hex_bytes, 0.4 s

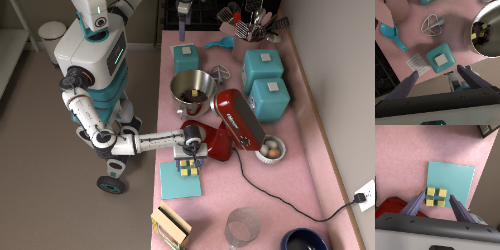R 42 1124 555, -1 100 1, -100 -1 -9, 81. L 17 918 1213, 0 100 0, -21 0 -98, 128. Base. Camera 1186, 3 82 57, 100 -3 0

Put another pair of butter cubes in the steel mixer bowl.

81B7E381B8008008005E2800800800800800800000800800800
